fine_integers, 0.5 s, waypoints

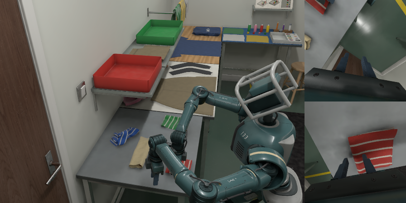R 421 48 38, 0 0 -100, 0 -100 0, 42. L 497 236 141, 7 4 -100, -44 90 0, 39. Base. Camera 261 1128 1095, 22 -83 -51, -97 -24 -3
42137,4827,3835,31400,46,-31,4250,49739,23586,14060,-6831,29831,362,3890,0,0,0

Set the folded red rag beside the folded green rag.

42129,4548,1584,31407,54,-18,4250,49735,23578,14068,-6829,29830,363,3890,15,-20,-1
